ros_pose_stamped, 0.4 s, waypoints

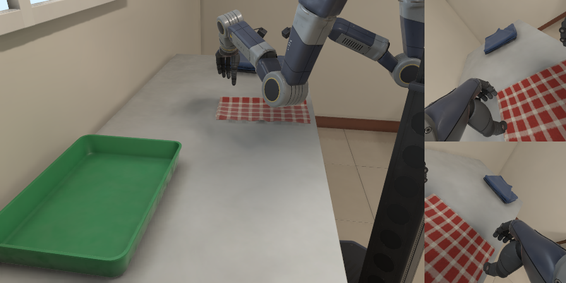R 377 -121 127, 2 3 -100, 78 -62 0, 60, tips 15 9 125, 21 84 125, 4 85 125, -12 85 122, -27 87 109. L 522 67 128, -3 -4 -100, -78 62 0, 60, tips 15 -9 124, 21 -84 125, 4 -85 125, -13 -86 122, -28 -87 109. Base. Camera -356 956 531, 66 -59 -47, -67 -74 0
right_pose: {position: {x: 0.3772, y: -0.1210, z: 0.1272}, orientation: {x: -0.900, y: -0.435, z: -0.015, w: 0.008}}
right_gripper: {position: 0.0602}
right_thumb: {thumb_x: 0.0148, thumb_y: 0.0094, thumb_z: 0.1246}
right_index: {index_x: 0.0210, index_y: 0.0844, index_z: 0.1254}
right_middle: {middle_x: 0.0040, middle_y: 0.0847, middle_z: 0.1251}
right_ring: {ring_x: -0.0121, ring_y: 0.0850, ring_z: 0.1217}
right_little: {little_x: -0.0275, little_y: 0.0873, little_z: 0.1091}
left_pose: {position: {x: 0.5220, y: 0.0667, z: 0.1284}, orientation: {x: 0.433, y: -0.901, z: 0.010, w: 0.019}}
left_gripper: {position: 0.0604}
left_thumb: {thumb_x: 0.0148, thumb_y: -0.0091, thumb_z: 0.1243}
left_index: {index_x: 0.0206, index_y: -0.0844, index_z: 0.1252}
left_middle: {middle_x: 0.0041, middle_y: -0.0846, middle_z: 0.1255}
left_ring: {ring_x: -0.0128, ring_y: -0.0857, ring_z: 0.1215}
left_little: {little_x: -0.0278, little_y: -0.0867, little_z: 0.1090}
base: {forward: 0.0000, left: 0.0000, turn_left: 0.000}

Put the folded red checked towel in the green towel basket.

right_pose: {position: {x: 0.3770, y: -0.1212, z: 0.1272}, orientation: {x: -0.900, y: -0.435, z: -0.015, w: 0.008}}
right_gripper: {position: 0.0601}
right_thumb: {thumb_x: 0.0154, thumb_y: 0.0091, thumb_z: 0.1246}
right_index: {index_x: 0.0210, index_y: 0.0857, index_z: 0.1254}
right_middle: {middle_x: 0.0048, middle_y: 0.0846, middle_z: 0.1251}
right_ring: {ring_x: -0.0121, ring_y: 0.0848, ring_z: 0.1217}
left_pose: {position: {x: 0.5219, y: 0.0661, z: 0.1285}, orientation: {x: 0.433, y: -0.901, z: 0.010, w: 0.019}}
left_gripper: {position: 0.0598}
left_thumb: {thumb_x: 0.0150, thumb_y: -0.0095, thumb_z: 0.1240}
left_index: {index_x: 0.0206, index_y: -0.0839, index_z: 0.1252}
left_middle: {middle_x: 0.0041, middle_y: -0.0849, middle_z: 0.1255}
left_ring: {ring_x: -0.0129, ring_y: -0.0862, ring_z: 0.1215}
left_little: {little_x: -0.0277, little_y: -0.0867, little_z: 0.1097}
base: {forward: -0.0205, left: 0.0801, turn_left: -0.106}
